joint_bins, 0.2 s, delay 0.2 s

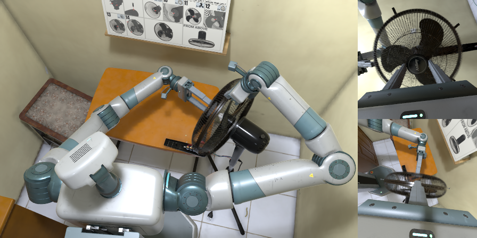R joints 128 78 -96 125 -66 86 -4, 458 -352 1200, 26 31 -91, 81 -58 4, 0. L joints 54 -7 -58 53 -51 78 3, 514 -289 989, -59 -81 -1, 1 1 -100, 77. Torso joints 721. Base. Camera -163 -246 2259, 43 6 -90, 8 -100 -3

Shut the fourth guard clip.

134 120 124 111 135 131 121 0 128 129 128 129 128 128 128 133 128 128 128 128
